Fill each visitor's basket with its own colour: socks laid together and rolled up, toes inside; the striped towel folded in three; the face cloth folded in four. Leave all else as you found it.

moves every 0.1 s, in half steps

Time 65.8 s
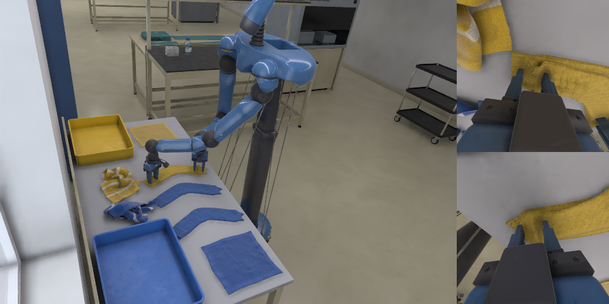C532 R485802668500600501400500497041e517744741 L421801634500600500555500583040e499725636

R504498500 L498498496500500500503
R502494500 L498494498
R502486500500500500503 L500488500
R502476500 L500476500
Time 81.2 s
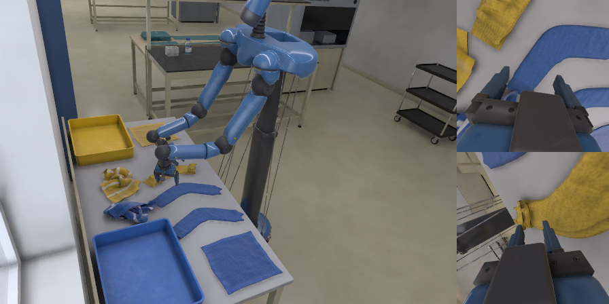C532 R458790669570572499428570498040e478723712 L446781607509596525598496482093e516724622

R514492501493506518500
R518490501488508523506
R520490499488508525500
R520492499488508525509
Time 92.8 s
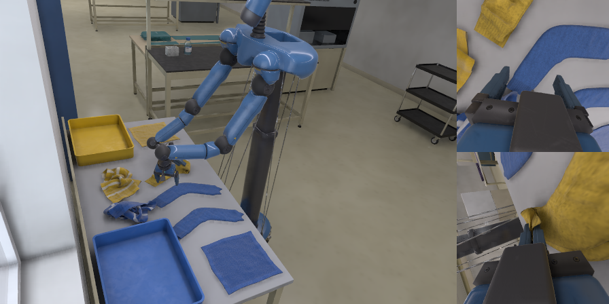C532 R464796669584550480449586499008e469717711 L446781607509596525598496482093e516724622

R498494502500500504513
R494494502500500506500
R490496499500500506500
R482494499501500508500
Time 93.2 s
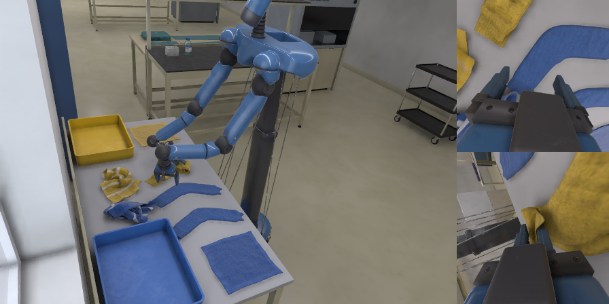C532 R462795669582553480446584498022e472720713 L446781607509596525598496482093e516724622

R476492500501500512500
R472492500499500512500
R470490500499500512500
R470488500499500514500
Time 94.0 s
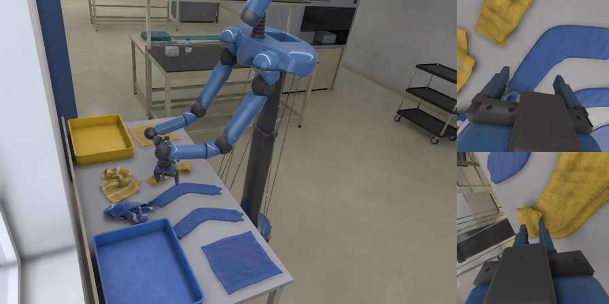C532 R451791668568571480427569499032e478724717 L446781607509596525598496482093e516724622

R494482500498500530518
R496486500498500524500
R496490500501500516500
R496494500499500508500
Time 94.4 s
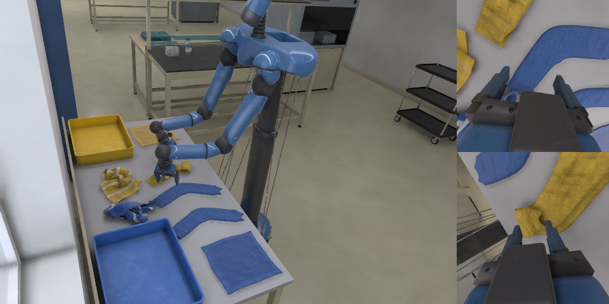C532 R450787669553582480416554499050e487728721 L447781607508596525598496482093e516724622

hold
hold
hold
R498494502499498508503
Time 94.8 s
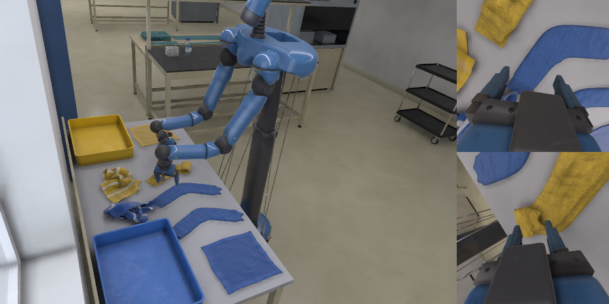C532 R450787668553583480415553498050e487729721 L446781607509596525598496482093e516724622

R494488504501496514509
R489482511500496522500
R483478517498494528515
R478478522498492530500
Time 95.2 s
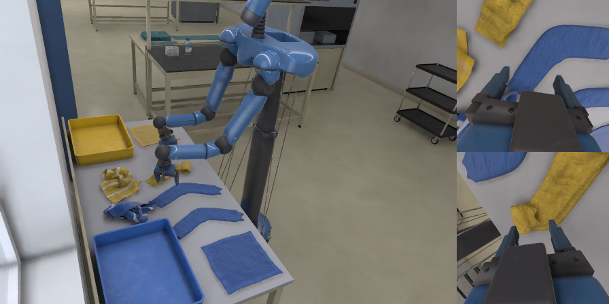C532 R447784671539590481408539495065e492731724 L446781607509596525598496482093e516724622

R476480526498492530505
R476482528498494528500
R474484530494494526500
R471486534486490521500
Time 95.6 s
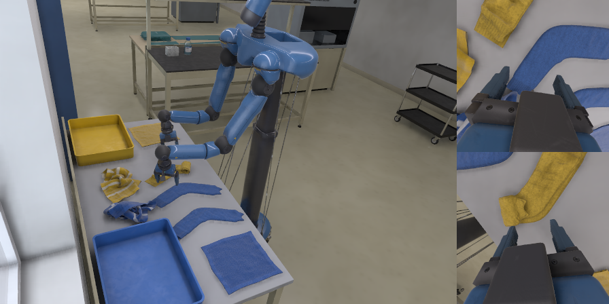C532 R442779677520596480402518489070e499733728 L446781607509596525598496482093e516724622

R471486540479488517500
R468486548475486512500
R468488554475486510500
R473492546479490511500
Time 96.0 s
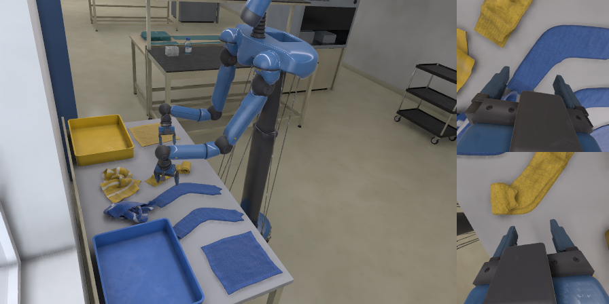C532 R435776687513593464403505477070e502733733 L446781607509596525598496482093e516724622

R479496535487494507500
R489498517494496504500
R498498504
hold
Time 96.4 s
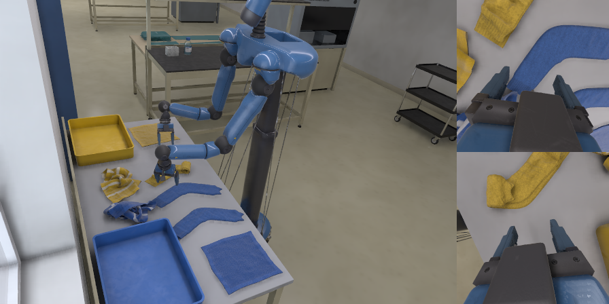C532 R432776692511590459404500474070e502734735 L446781607509596525598496482093e516724622

hold
B500500499
B499503493
B498507482
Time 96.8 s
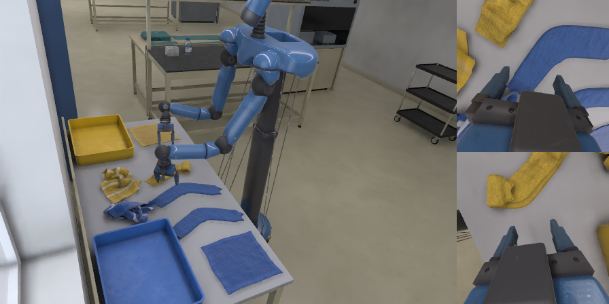C532 R432776692511590459403500474070e503734735 L446781608509596525598496482093e516724622

B497513469
B496518457
B496522446
B495525437
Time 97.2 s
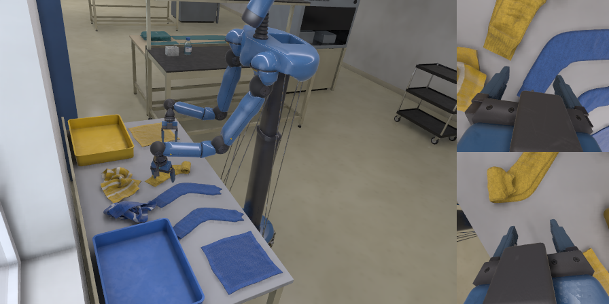C532 R436776700507590458401500484070e512734734 L441781614511596524596496472093e511724621

R500500500 B495528431
B494530427
B495530425
B495529426
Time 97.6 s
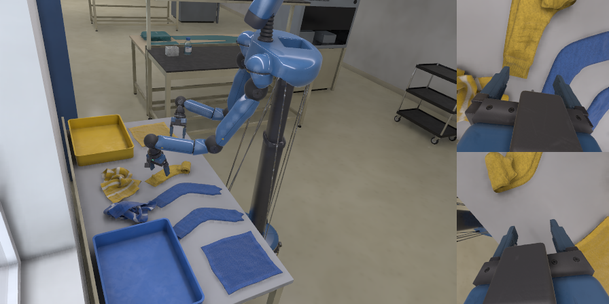C532 R446776714497590457400500506070e528734731 L433781629516596521588496452093e502724621

B495528429
B495526435
L500500500 B495523442
B496520451
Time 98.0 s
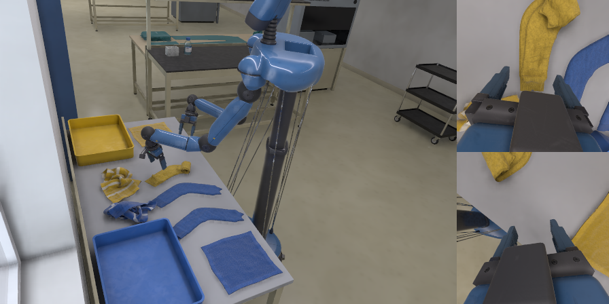C532 R460776726488590459404500529070e542734726 L428781647520596517574496433093e494724623

B497515462
B498510475
B499504488
hold
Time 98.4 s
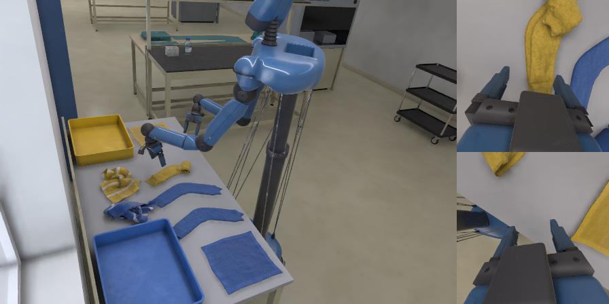C532 R465776730484591461407500537070e548734722 L427781653522596515568496427093e491724624

hold
hold
hold
hold
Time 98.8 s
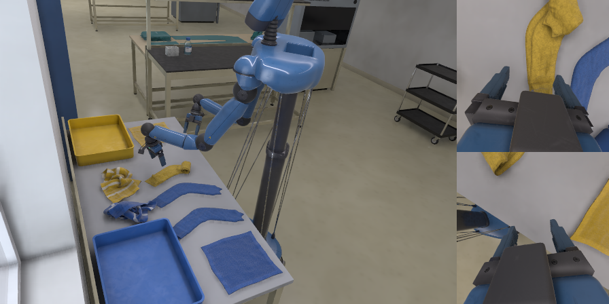C532 R465776731484590460407500537070e547734723 L427781654522596515568496427093e491724624

hold
R500504500 L500506500
R500516500e500516500 L500516500e500516500
R500522500e500526500 L500520500e500526500
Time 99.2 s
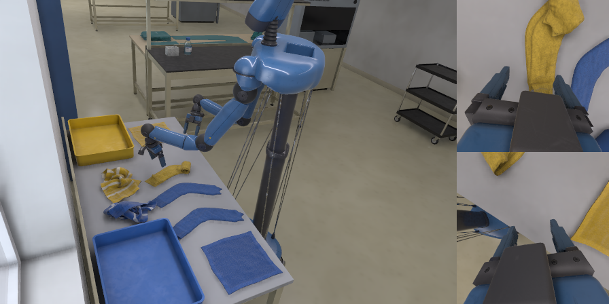C532 R465778730484590460407500537070e547735723 L427783654522596515568496427093e491725624

R500516500e500520500 L500514500e500520500
hold
hold
L502500500
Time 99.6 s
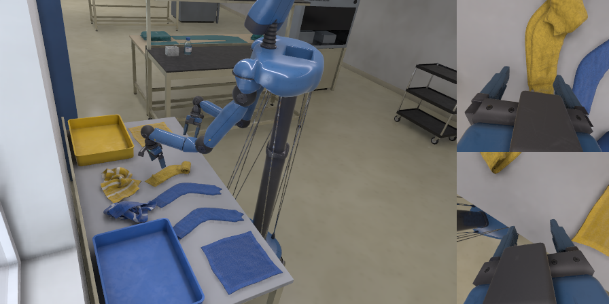C532 R465780730484590460407500537070e547737723 L426785654522596515568496427093e491728624

hold
hold
L511500509500494502500
L525500516498486502495
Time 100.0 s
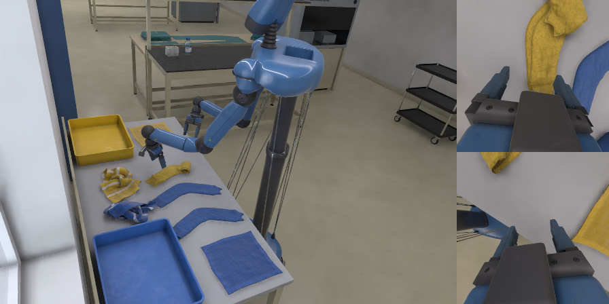C532 R465780730484590460407500537070e547737723 L427785654521597515570496429093e492728624

L540500525498478504500
R502498500 L548498532498472504492
L552500530498470504500
L552500530496470506497
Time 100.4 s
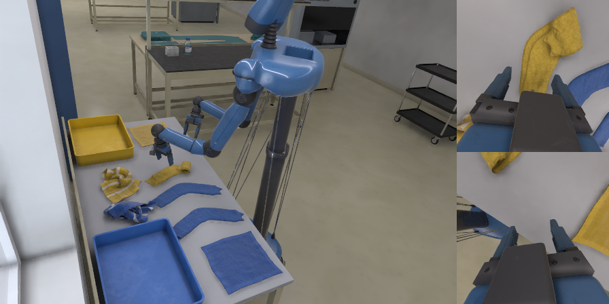C532 R465780730484590460407500537070e547737723 L437785660515597517583497444085e503733624

L548500528496468506500
L544500525498468506497
L545500521500470506500
L545500519499472508500
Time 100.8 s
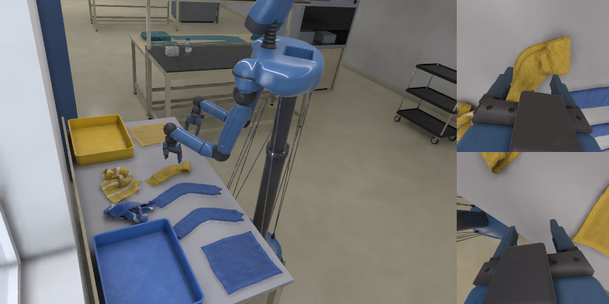C532 R465780730484590460407500537070e547737723 L446785666507598517593500462079e515736621

L547502517501474514500
L549504514503476518500
L550504508503478520500
L548506505505478520500
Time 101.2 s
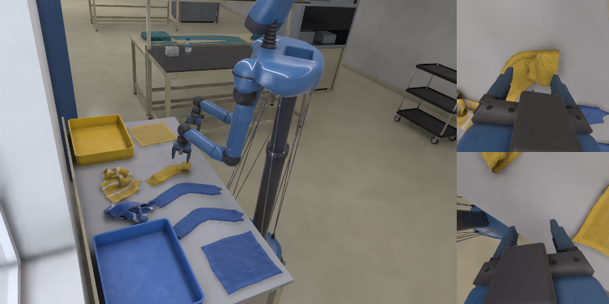C532 R465780730484590460407500537070e547737723 L456785669492598517598511481079e530738615

L542508503505478520500
L534508500503478520500
L518508499503482518500
L506512498503486514500
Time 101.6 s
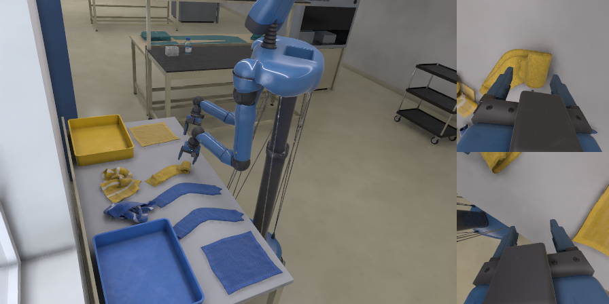C532 R465780730484590460407500537070e547737723 L465787670474595517596527498079e540738606

L502520500501492508500
L500528500500498504500
L498534500
L500536500500500502500
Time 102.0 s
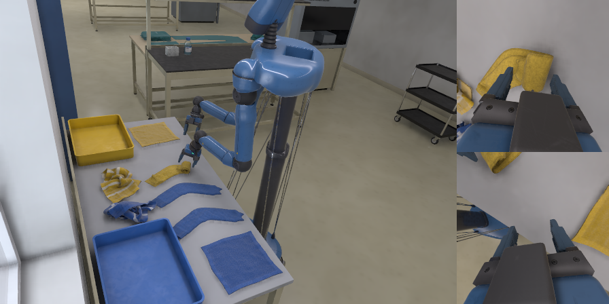C532 R465780730484590460407500537070e547737723 L465793669468593516595532503079e541737604

L500530500
L500522498500500502500
L500512500
L500504500
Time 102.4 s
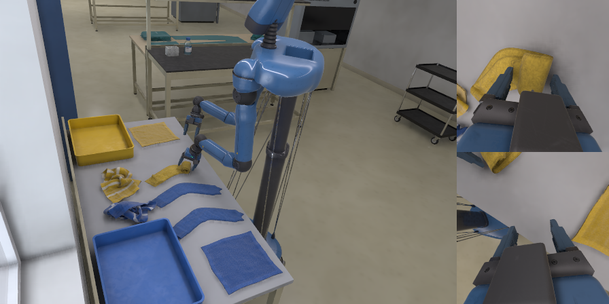C532 R465780730484590460407500537070e547737723 L465798669466593516594534503079e542737604

hold
hold
L500502500500500500490
L500504500500500498478
L498504500
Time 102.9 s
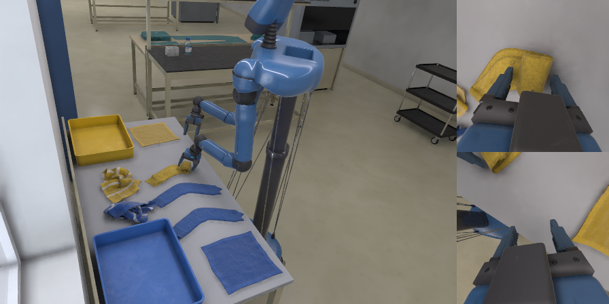C532 R465780730484590460407500537070e547737723 L465799669467593516594533503079e541737604

L498504500500500500465
L498504500
L498504500500500502465
L498502500502500504500
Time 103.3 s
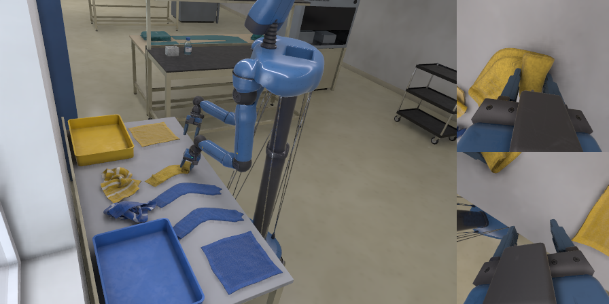C532 R465780730484590460407500537070e547737723 L464800669466593516594534503041e541737605

L498502500502500506490
L500502500499500508492
L502502500499500508500
hold
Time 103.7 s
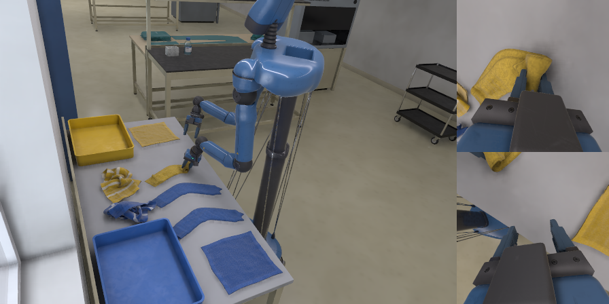C532 R465780730484590460407500537070e547737723 L464800670462591516592538503027e542737603

hold
hold
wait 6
L500498500500500500497
L500498500500500500504
